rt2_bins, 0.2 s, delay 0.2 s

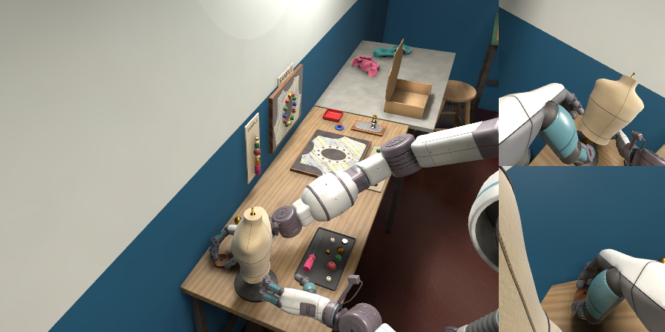R 787 242 801, 10 81 -57, 99 -2 14, 34, tips 24 31 153, 33 77 152, 10 94 155. L 520 284 931, 73 -54 -42, -64 -75 -15, 71, tips 21 -12 153, 30 -104 155, 6 -104 154. Base. Camera 127 926 1919, 48 -63 -61, -81 -59 -4

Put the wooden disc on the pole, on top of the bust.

0 127 116 142 128 128 128 213 127 123 130 128 130 129 128 130 129 128 128 128 128 128 128 104 128 128 128 128 128 128 128 128 128 128 128 128
